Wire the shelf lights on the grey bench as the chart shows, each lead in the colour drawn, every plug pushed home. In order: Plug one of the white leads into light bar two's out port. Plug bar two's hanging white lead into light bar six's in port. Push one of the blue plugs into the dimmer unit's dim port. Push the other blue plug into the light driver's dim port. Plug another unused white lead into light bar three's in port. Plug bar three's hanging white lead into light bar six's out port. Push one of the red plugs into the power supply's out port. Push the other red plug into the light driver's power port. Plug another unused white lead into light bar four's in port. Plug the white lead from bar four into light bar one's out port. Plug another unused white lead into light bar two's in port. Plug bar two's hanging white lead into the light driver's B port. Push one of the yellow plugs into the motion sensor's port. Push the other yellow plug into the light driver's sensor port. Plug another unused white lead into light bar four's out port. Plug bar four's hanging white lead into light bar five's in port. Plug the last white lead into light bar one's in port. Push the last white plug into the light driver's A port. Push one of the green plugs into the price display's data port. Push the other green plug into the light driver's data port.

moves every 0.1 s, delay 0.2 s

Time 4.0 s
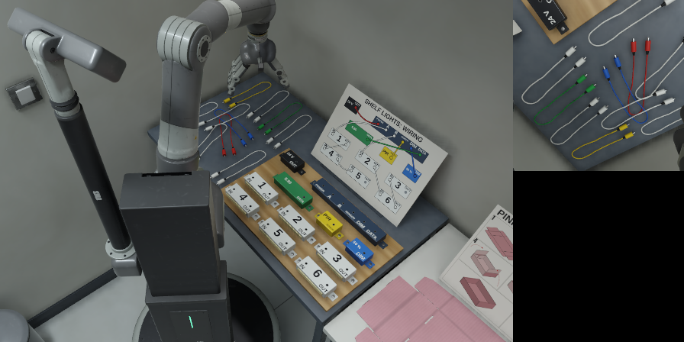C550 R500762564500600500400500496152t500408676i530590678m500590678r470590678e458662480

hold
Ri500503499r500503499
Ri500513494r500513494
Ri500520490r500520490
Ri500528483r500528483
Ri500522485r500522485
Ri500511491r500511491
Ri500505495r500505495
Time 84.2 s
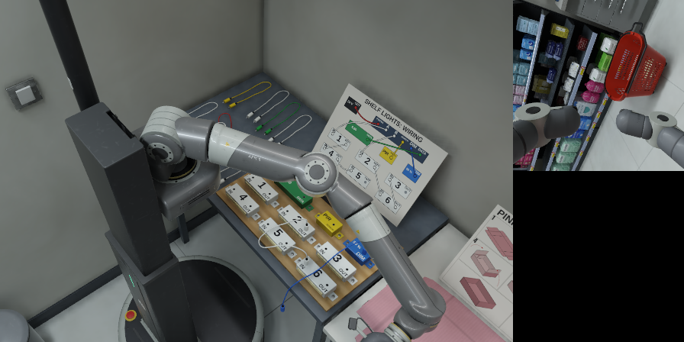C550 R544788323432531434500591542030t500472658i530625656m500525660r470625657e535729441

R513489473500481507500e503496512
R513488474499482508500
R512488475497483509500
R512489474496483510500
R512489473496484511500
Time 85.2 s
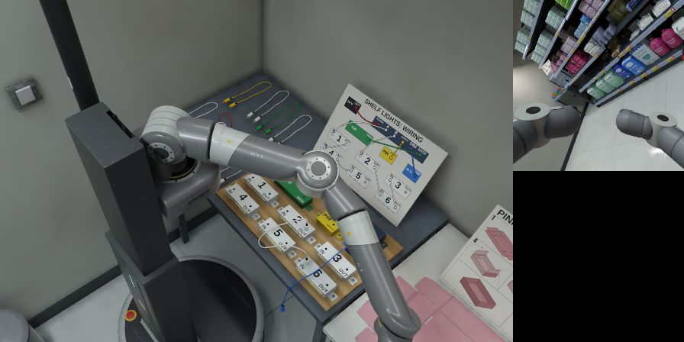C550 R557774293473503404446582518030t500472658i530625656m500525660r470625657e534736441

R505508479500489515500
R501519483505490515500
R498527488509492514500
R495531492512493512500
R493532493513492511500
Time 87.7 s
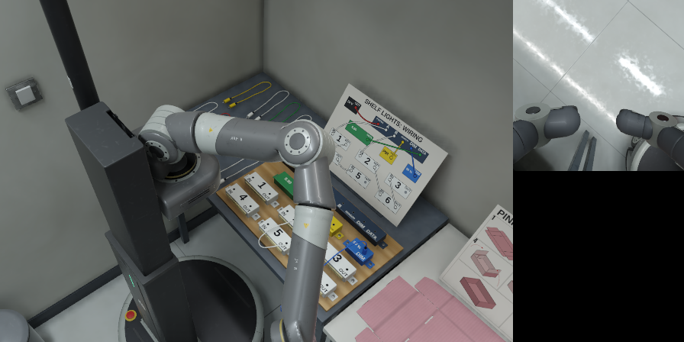C550 R512806322498596472403505524030t500472658i530625656m500525660r470625657e523690426

R489503539518503495500
R494504540518503494500
R496505540518504493500
R497506540518504492500
R498506541517504492500
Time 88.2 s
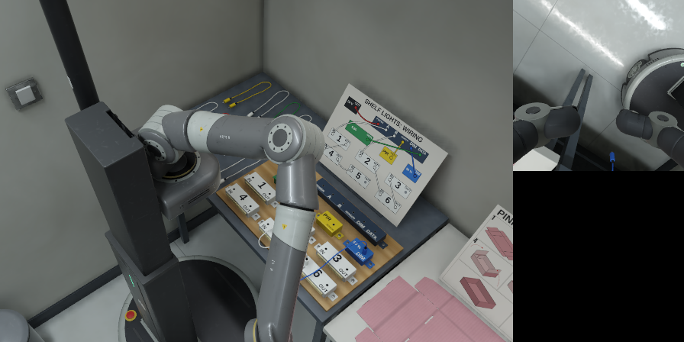C550 R506808345507600505405505531030t500472658i530625656m500525660r470625657e515681420

R498506541517504492500
R498506541518504493500
R497506541518504493500
R498507541518504493500
R498507541518503493500
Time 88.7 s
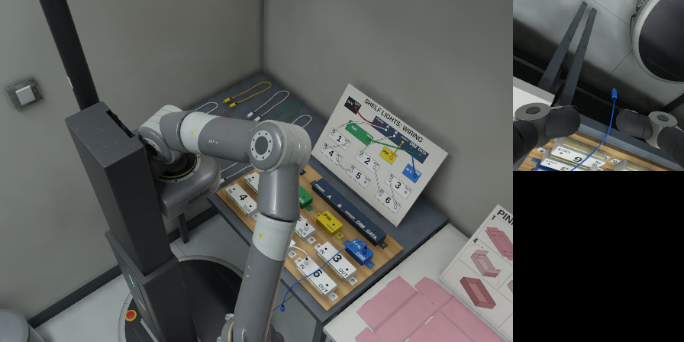C550 R505812370522591535409507541030t500472658i530625656m500525660r470625657e508678412

R497507541518503494500
R497508541518503494500
R498512539517503494500
R499527530513503496500
R499538519509502497500
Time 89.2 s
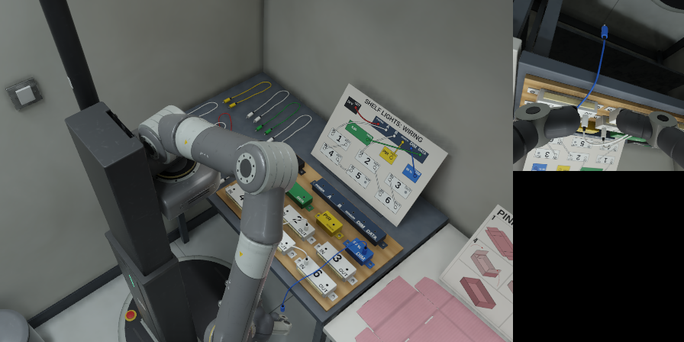C550 R504816394535572561412502548030t500472658i530625656m500525660r470625657e501684402

R500527509
R500509501
R500501500
hold
R500504499
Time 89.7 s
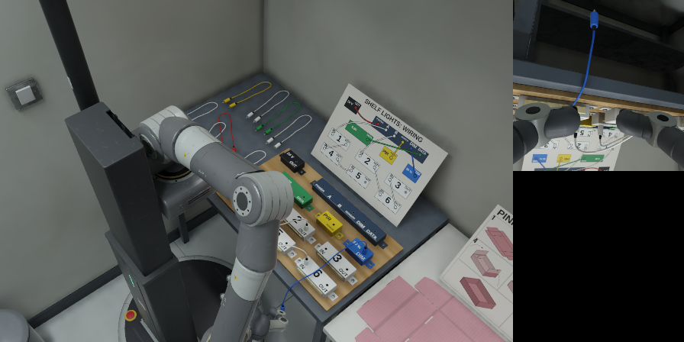C550 R504826399538565566413501549030t500472658i530625656m500525660r470625657e501695396

R500523499
R500543500
R500550500
R500546500500500500500
R500535500
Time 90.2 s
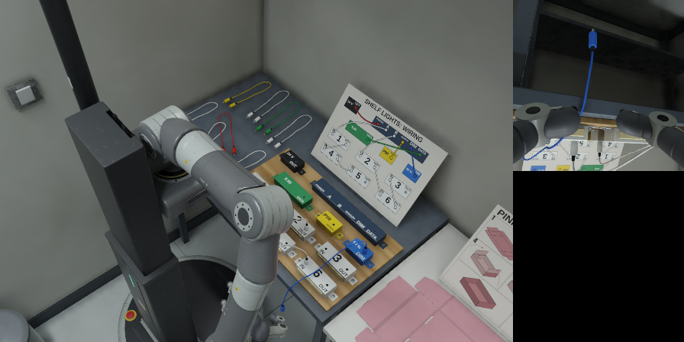C550 R504842399537565566413500549030t500472658i530625656m500525660r470625657e501709392

R500525501
R500513500
hold
hold
hold
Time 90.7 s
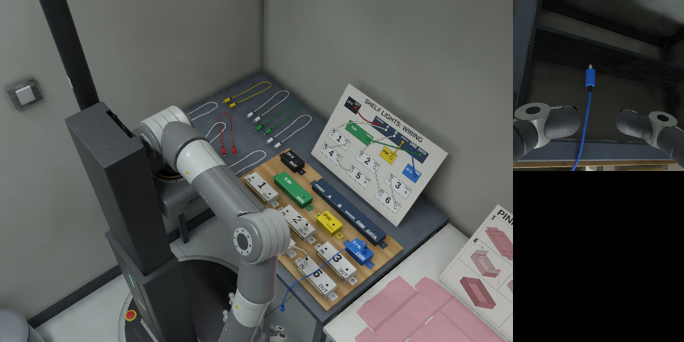C550 R504854399538565566413500549030t500472658i530625656m500525660r470625657e500720390

R505506506t500501500i500499501m500499500
R510513513499500499500t500503500i500497502m500496499r500498502
R514518519t500501500i500500501m500499500r500500501
R517521522499500499500t500502500i500499501m500497499r500499501
R517520522499500498500t500500501i500502499m500501500r500501499
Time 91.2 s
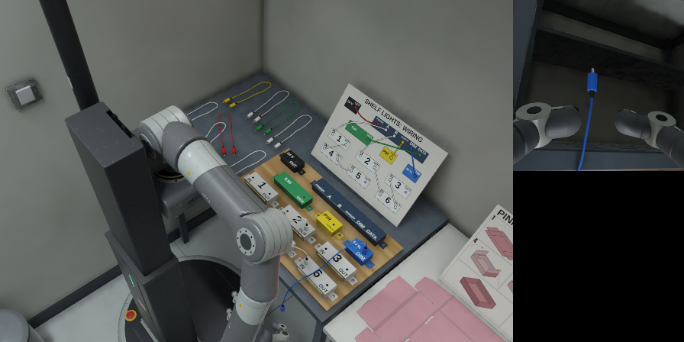C550 R508859404538565565413501549026t500474658i530623658m500523660r470624657e502723392

R514517520
R512513518
R510510517
R509508517
R508506514t500500499
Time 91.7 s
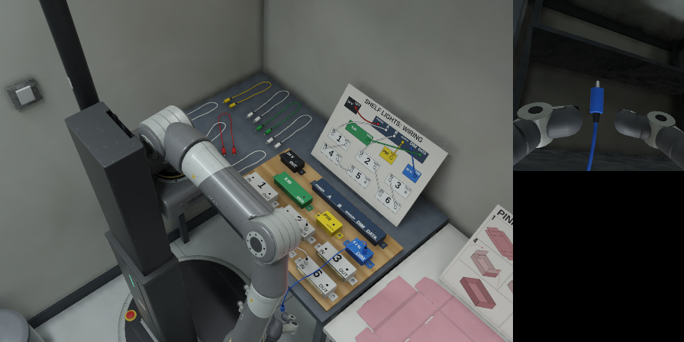C550 R516868415539565565413503549027t500474658i530625657m500524660r470623659e507729396

R504503508
R501501503
hold
hold
R500501500r500502498
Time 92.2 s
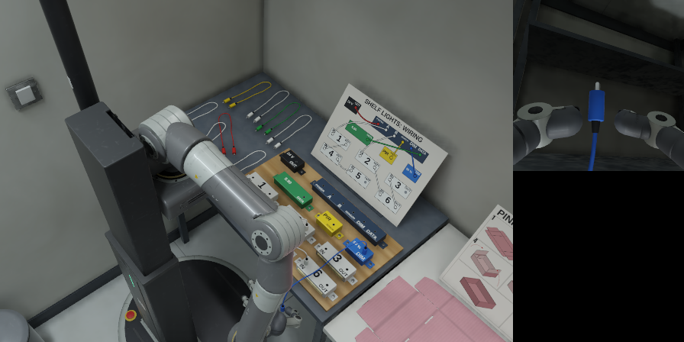C550 R518870419539565565413503549026t500474658i530625657m500524660r470623659e509730398

Rt500502499i500499501m500496498r500501499
Rt500503500i500499500m500497500r500502498
Rt500504501m500496501
Rt500504501m500497502
Rt500504500i500503497m500496500
Rt500504500m500495500
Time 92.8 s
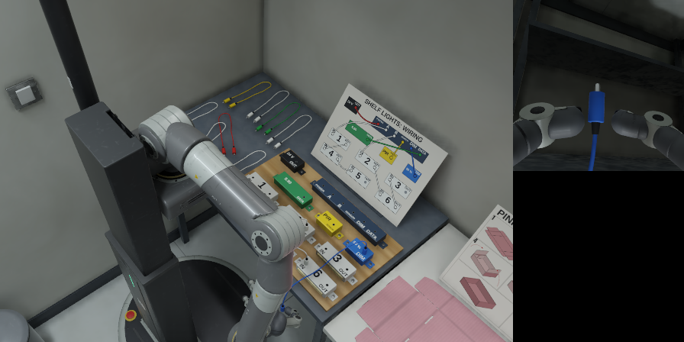C550 R518870419539565565413503549020t500477658i530620661m500520660r470622660e509731398

Rt500504500m500495500
Rm500495500
Rt500504500m500495500
Rt500503497i500504497m500493496r500502498
Rt500509494i500500499m500484490r500498501
